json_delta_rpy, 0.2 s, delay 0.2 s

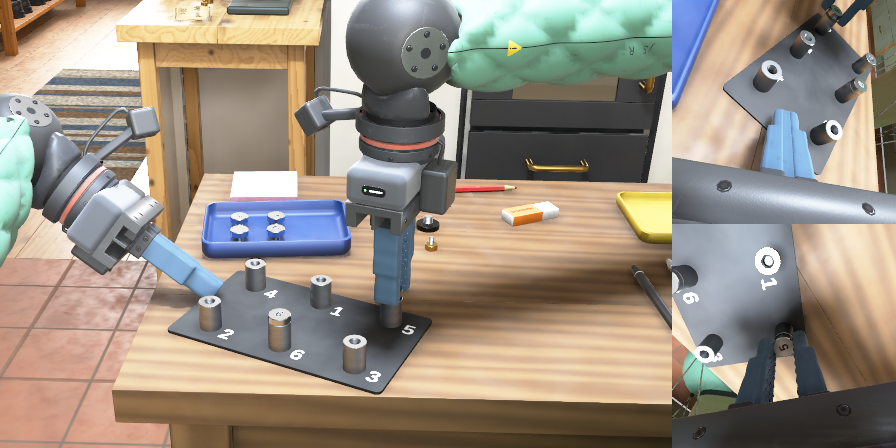R 664 -223 863, 0 0 -100, 40 -91 0, 17. L 803 -128 838, -66 -48 -58, -71 64 28, 0. Camera 234 258 1227, 65 -62 -43, -69 -73 1

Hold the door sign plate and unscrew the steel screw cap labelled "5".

{"right": {"position": {"x": 0.0, "y": 0.0, "z": 0.6}, "rotation": {"roll": 0.0, "pitch": 0.0, "yaw": -0.7}, "grip": 0.28}}
